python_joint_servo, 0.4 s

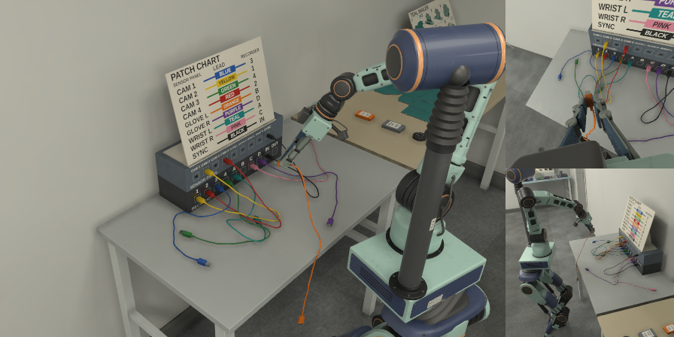R joints 90 28 113 132 -16 33 -22, 408 155 276, 31 42 -85, 79 -61 -1, 16. Torso joints 330. Base. Camera -663 936 1149, 70 -44 -57, -53 -85 0
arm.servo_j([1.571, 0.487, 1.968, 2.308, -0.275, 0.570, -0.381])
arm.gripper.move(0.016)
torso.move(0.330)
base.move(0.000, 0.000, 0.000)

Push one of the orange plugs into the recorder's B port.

arm.servo_j([1.189, 0.382, 1.399, 2.271, -0.308, 0.331, -0.285])
arm.gripper.move(0.000)
